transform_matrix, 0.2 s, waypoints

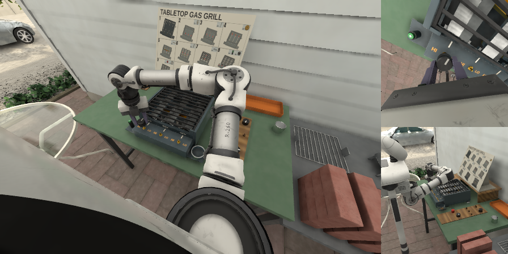R 521 414 976, 1 1 -100, 66 -75 0, 37. Base. Head 24 50. Camera 240 31 1424, 59 26 -77, 41 -91 0
matrix: 0.752 0.659 0.006 0.521 0.659 -0.752 0.007 0.414 0.009 -0.002 -1.000 0.976; gripper: 0.037
base: 0.000 0.000 0.000
head: 0.417 0.873

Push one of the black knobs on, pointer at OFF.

matrix: 0.752 0.659 0.006 0.520 0.659 -0.752 0.006 0.415 0.008 -0.001 -1.000 0.972; gripper: 0.001
